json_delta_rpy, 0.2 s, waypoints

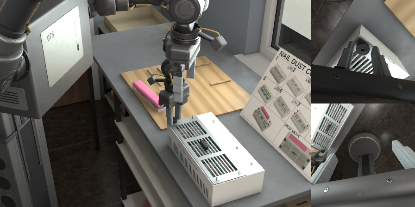R 518 -99 435, 0 0 -100, 0 -100 0, 110. L 408 199 115, 0 0 -100, 38 93 0, 34. Base. Camera 752 -1014 988, -27 80 -54, 95 31 -1

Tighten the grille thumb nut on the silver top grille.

{"right": {"position": {"x": -0.1, "y": -0.4, "z": -0.4}}, "left": {"position": {"x": 0.5, "y": 0.0, "z": 0.0}, "rotation": {"roll": 0.0, "pitch": 0.0, "yaw": 0.2}}, "base": {"forward": 0.3, "left": 0.0, "turn_left": 0.0}}
